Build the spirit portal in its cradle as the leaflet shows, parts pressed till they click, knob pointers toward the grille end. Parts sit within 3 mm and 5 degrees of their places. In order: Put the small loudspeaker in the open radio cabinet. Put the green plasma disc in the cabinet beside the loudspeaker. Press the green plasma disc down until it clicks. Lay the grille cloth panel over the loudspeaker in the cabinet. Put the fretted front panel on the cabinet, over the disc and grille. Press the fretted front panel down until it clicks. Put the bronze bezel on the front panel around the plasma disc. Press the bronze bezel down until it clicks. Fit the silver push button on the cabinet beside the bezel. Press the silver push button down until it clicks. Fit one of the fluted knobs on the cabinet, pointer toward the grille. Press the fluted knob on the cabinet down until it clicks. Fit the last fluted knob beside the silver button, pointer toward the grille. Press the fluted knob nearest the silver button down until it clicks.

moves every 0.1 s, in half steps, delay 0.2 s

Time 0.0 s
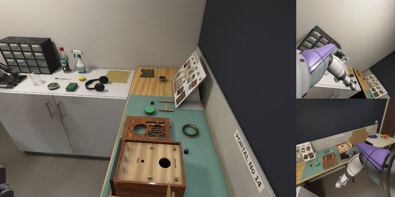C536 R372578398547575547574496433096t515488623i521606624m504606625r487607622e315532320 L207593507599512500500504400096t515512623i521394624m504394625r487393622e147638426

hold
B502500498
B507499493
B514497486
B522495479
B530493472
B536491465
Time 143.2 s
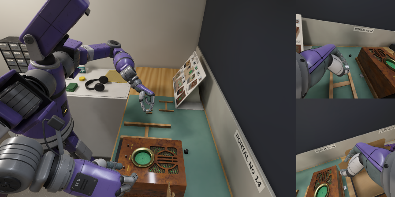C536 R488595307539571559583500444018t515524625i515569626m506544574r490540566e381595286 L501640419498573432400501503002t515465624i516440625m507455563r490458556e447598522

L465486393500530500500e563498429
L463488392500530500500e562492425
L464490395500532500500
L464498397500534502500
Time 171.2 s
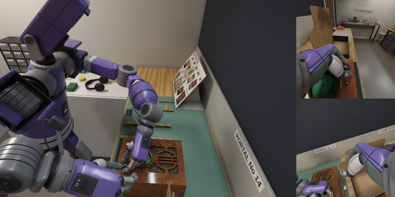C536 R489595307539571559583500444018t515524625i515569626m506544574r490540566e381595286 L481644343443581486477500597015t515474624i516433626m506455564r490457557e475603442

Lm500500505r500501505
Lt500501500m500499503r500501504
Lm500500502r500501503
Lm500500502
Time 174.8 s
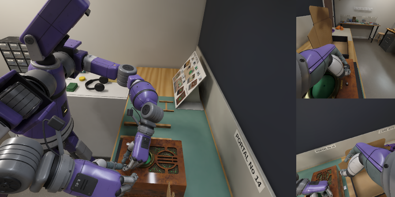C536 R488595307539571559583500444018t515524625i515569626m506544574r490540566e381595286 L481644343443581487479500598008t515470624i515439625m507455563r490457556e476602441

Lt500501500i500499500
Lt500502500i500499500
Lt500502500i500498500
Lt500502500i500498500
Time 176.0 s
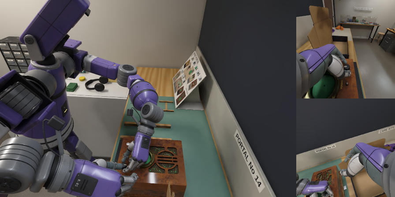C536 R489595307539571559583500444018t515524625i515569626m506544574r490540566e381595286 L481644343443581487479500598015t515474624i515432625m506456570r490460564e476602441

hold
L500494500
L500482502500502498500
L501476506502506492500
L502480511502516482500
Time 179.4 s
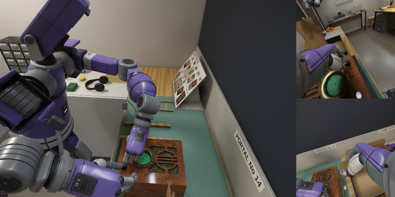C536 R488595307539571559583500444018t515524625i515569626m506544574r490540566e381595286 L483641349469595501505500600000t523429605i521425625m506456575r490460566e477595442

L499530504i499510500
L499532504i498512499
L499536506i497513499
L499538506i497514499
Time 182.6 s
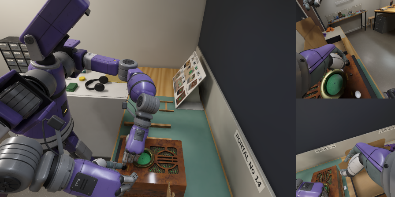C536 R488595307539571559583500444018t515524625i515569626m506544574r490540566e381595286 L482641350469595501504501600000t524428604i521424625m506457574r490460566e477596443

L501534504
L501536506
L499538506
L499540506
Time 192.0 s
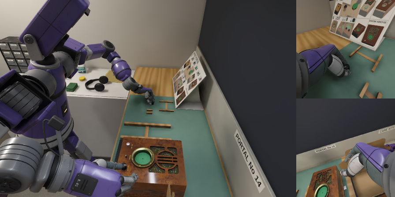C536 R489595307539571559583500444018t515524625i515569626m506544574r490540566e381595286 L511679490541587472444500417009t515471625i515436626m506457574r490460566e432601530

Lt501491497i501511496m500500498r500500498
Lt501484495i502516494m500500497r500500497
Lt502482494i503517494m500500497
Lt502481494m500500497r500500497
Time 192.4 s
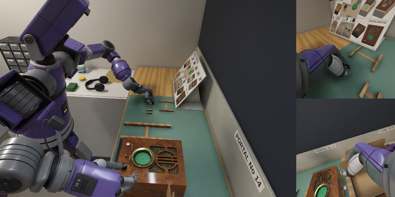C536 R489595307539571559583500444018t515524625i515569626m506544574r490540566e381595286 L511679490541587472444500417007t515470624i515439625m506456572r490460564e432601530

Lm500500497r500500497
Li503517494m500500497
Lm500500497r500500497
L498484498500502500500
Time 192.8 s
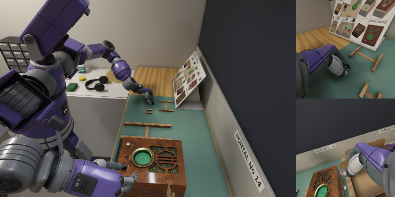C536 R489595307539571559583500444018t515524625i515569626m506544574r490540566e381595286 L511679490541587472444500417007t515470624i516439626m506456569r490460561e432601530

L497456493500508500500m500500497r500499497
L498428481500520500500
L493410464500536500500m500500497
L491410445498548500500r500499499
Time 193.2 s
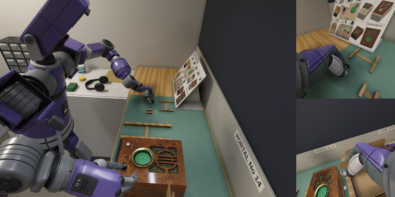C536 R489595307539571559583501444018t515524625i515569626m506544574r490540566e381595286 L511673489540587471441500419007t515470624i516439626m506456566r490459558e431600531

L488418430498556500500
L484432417500558500500m500499499r500499499
L482440407500560500500
L483452403500558500500
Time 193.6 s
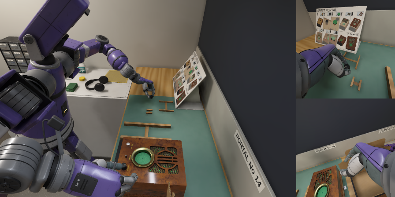C536 R488595307539571559583500444018t515524625i515569626m506544574r490540566e381595286 L507654474526587457414500449007t515470624i516439626m506456564r490458556e423592534

L482458396498558500500e533490490
L481462392500558500500e546488485
L479466392500558500500e555490479
L480470388500558500500e565492470
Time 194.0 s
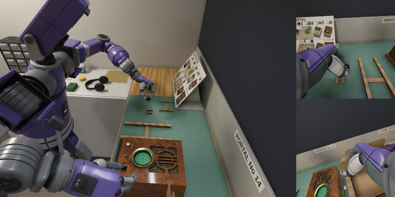C536 R489595307539571559583501444018t515524625i515569626m506544574r490540566e381595286 L503646455509587451401500483007t515470624i516439626m506455563r490458556e427591533

L480476386500556500500e573492464
L480476386498556500500e579488453
L478482387498556502500
L480482388500556500500
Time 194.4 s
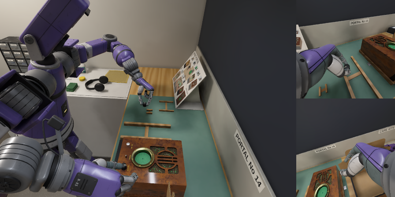C536 R488595307539571559583500444018t515524625i515569626m506544574r490540566e381595286 L498640432489587452403500524007t515470624i516439626m506455563r490458556e440589527

L480482386500556498500
L479488383500556500500
L478490385500556500500
L479490383500558500500e569510392
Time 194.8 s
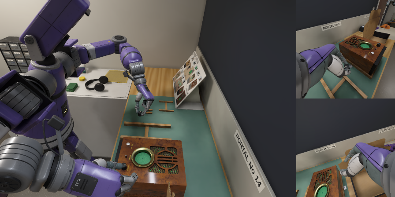C536 R489595307539571559583500444018t515524625i515569626m506544574r490540566e381595286 L493636408470587460420500560007t515470624i516439626m506455563r490458556e457587514

L477492383498560500500e563518382
L477494383498560500500e555526370
L476502387500560500500e542532364
L479498394498558498500e527526357
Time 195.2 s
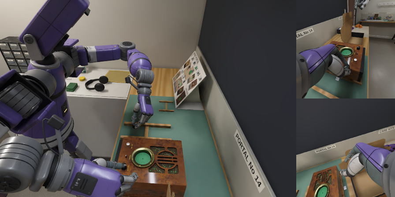C536 R489595307539571559583500444018t515524625i515569626m506544574r490540566e381594286 L488634385456587476452500588007t515470624i516439626m506455563r490458556e472589491

L479502402498558500500e514522352
L483508415500558500500
L488512430500556498500
L490516447498546498500
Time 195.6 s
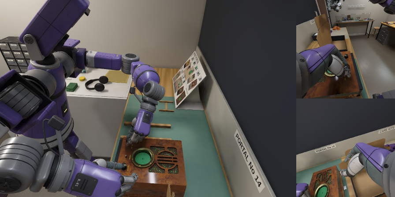C536 R489595307539571559583501444018t515524625i515569626m506544574r490540566e381594286 L483635364450586496493500600007t515470624i516439626m506455563r490458556e478595461

L492528470498526500500
L496526489500510500500
L500514498500502498500t503482495r499499500
hold
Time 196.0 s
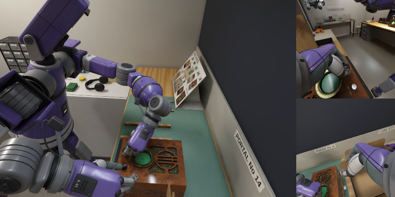C536 R488595307539571559583500444018t515524625i515569626m506544574r490540566e381595286 L481639355450586510520501598007t515470624i516439626m506455563r490458556e475598437

hold
hold
L502500500
hold
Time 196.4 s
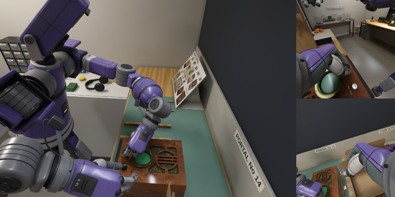C536 R489595307539571559583500444018t515524625i515569626m506544574r490540566e381595286 L481640355451587510521501598007t517469625i516439626m506455563r489457556e475598436

hold
hold
L500502500500502500500
L502506500500506500500
L502510500500508500500
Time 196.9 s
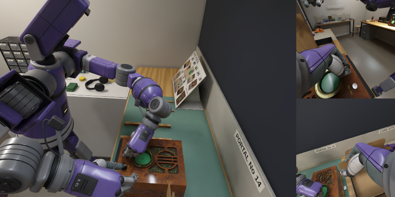C536 R489595307539571559583500444018t515524625i515569626m506544574r490540566e381595286 L481640355451587510521501598007t517469625i516439626m506455563r489457556e474598436

L502510500502508500500
L502508500502506500500
L500508500
L500508500
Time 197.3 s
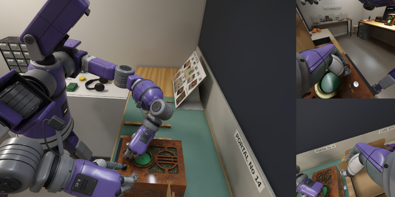C536 R489595307539571559583500444018t515524625i515569626m506544574r490540566e381595286 L482642355452587513526500597007t517469625i516439626m506455563r489457556e473599433

L500506500
L500506500
L500506500
L500506500
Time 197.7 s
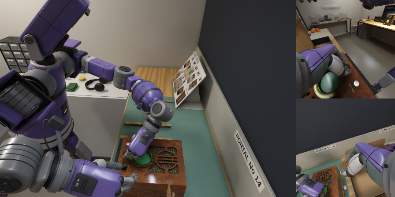C536 R488595307539571559583500444018t515524625i515569626m506544574r490540566e381595286 L482643355452587513527500596007t517469625i516439626m506455563r489457556e473599431

L500506500
L500506500
hold
hold
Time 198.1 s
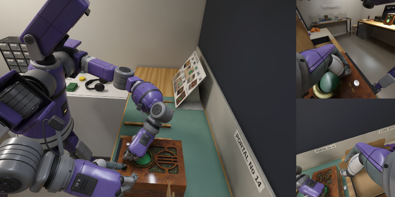C536 R489595307539571559583500444018t515524625i515569626m506544574r490540566e381595286 L482644355452587513527500596007t517469625i516439626m506455563r489457556e473600431

Lt500487496i501513496
Lt500495499i500505499
Lt500501500i500499500
Lt500501500i501499500
Lt500502500i500498500
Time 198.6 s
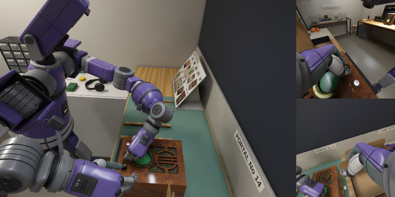C536 R488595307539571559583500444018t515524625i515569626m506544574r490540566e381595286 L482644355452587513527500596008t517470625i515439626m507455563r489457556e473600431

Lt500502500i500498500
Lt500505500i500494500m500500502r500501501
Lt499504500m500500504r500501505
Lt498502500i499497500m500500506r501503507
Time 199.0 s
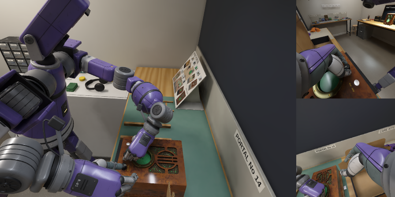C536 R489595307539571559583501444018t515524625i515569626m506544574r490540566e381595286 L482645355452587514527500596012t517473625i516436626m507455563r489457556e473600431

Lm500500506r501502507
Li499500499
Lr500500503
Lt500499500m500500502
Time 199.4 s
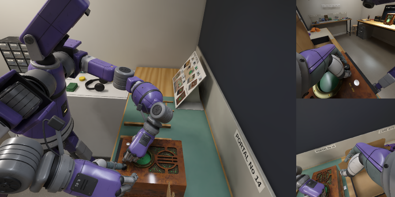C536 R489595307539571559583500444018t515524625i515569626m506544574r490540566e381595286 L482644355452587513527500596017t515476625i515432625m507455571r490460564e473600431

hold
Lm500500502
L500498500
L500488500
L502476502498498500500m500501501
L502476509499490494500
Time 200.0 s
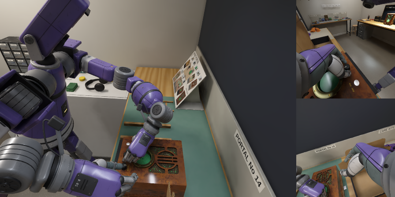C536 R489595307539571559583500444018t515524625i515569626m506544574r490540566e381595286 L482644355452587513527500596016t515475625i515431625m507456573r490460566e473600431

L503484517499482485500e525482570
L501490525498474479500m500500501
L500492529497470477500
L499494526496474481500
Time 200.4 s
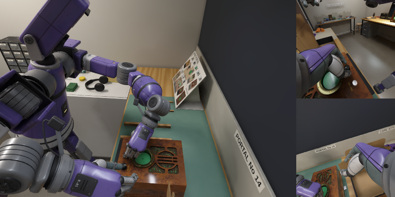C536 R489595307539571559583500444018t515524625i515569626m506544574r490540566e381595286 L482640357457590509518499598016t515475625i515431625m507456574r490460566e476598439

L498494518497482485500
L498496510
L500498502498498498500
hold
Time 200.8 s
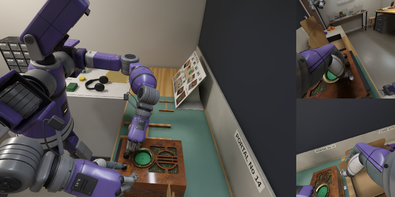C536 R488595307539571559583500444018t515524625i515569626m506544574r490540566e381595286 L483639361469595500501500600016t515475625i515431625m507456574r490460566e479593455

hold
Lt501492500i502496500
Lt501486498
Lt502482495i502497500
Lt502483494i502499500
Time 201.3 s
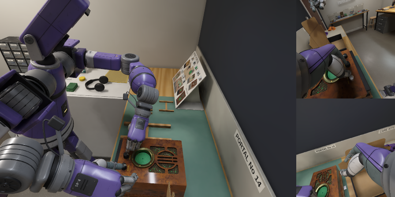C536 R489595307539571559583500444018t515524625i515569626m506544574r490540566e381595286 L483639362469595500501500600015t515473625i515430625m507456574r490460566e479593456

Lt503483493i502500500
Lt503484491i502500500
Lt503485490i502500500
Lt503486490i502500500
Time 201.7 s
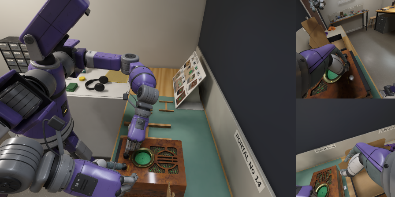C536 R489595307539571559583500444018t515524625i515569626m506544574r490540566e381595286 L483639361469595500501500600000t518452619i518427625m507456574r490460566e479593456

Lt502490493
Lt502492495
Lt501494497
Lt501494497
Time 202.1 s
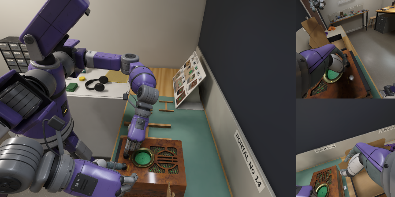C536 R489595307539571559583500444018t515524625i515569626m506544574r490540566e381595286 L483639361469595500501500600000t522435608i521428625m507456574r490460566e479593456

L500502502t501492493
L501506504t501493493
L503512507m500501499
L503514505
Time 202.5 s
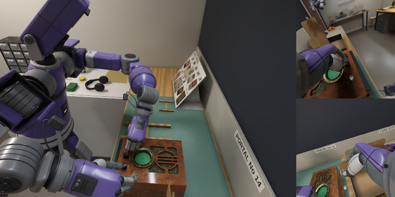C536 R489595307539571559583500444018t515524625i515569626m506544574r490540566e381595286 L483639362469595500501500600000t523431606i521426625m506455575r490460566e479593456

L502514502
L500514500
L500520502i500504500
L500524502i499506501
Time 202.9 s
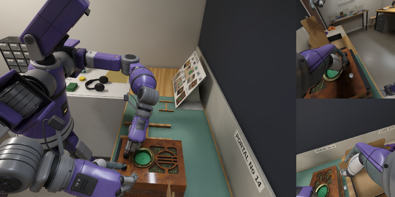C536 R488595307539571559583500444018t515524625i515569626m506544574r490540566e381595286 L483641362469595499501501600000t524430604i521425625m506455575r490460566e479595457

L499528504i499508501
L499532504506500499500i498509501
L499536504
L499540504i497509500
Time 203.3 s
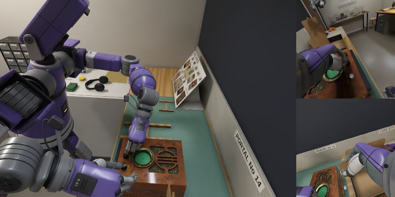C536 R488595307539571559583500444018t515524625i515569626m506544574r490540566e381594286 L483641362469595497501504600000t524430605i522427626m506455575r490460566e478596457

Li497509499
Li496508499
Li496507498
hold
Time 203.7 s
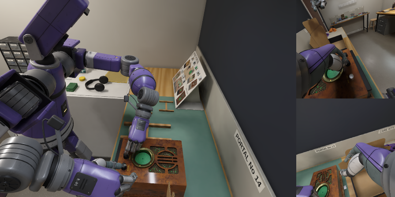C536 R488595307539571559583500444018t515524625i515569626m506544574r490540566e381595286 L483641362469595496501505600000t523431605i521428626m506455575r490460566e478597457

Li497505499
Lt501494496i497505501
L502538509i498505502
L502530509t496512509i496498502
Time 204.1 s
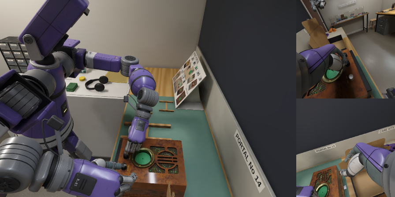C536 R488595307539571559583500444018t515524625i515569626m506544574r490540566e381595286 L483642361469595496501505600000t523430604i520428624m506455575r490460566e478597457

L503496507510498500500t491552519i495491502
L504454501510494500500t492550518i494487500
L511420488506484499500t495545510i495488500
L513406476504474499500t499521502i498497499e500428488
